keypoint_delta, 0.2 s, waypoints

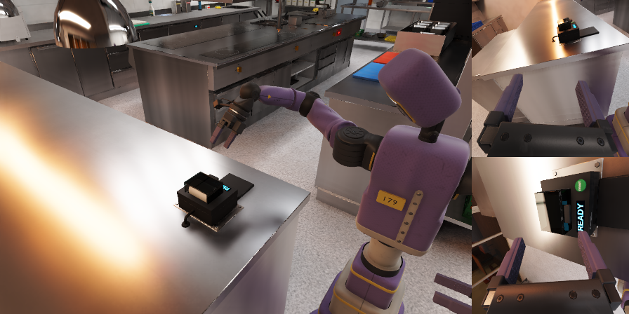R -48 459 814, -51 79 -33, 50 59 64, 68. L 360 474 315, -80 7 59, 57 38 73, 68. Camera 679, 0 53 85, 100 0 0

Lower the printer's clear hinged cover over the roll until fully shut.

done
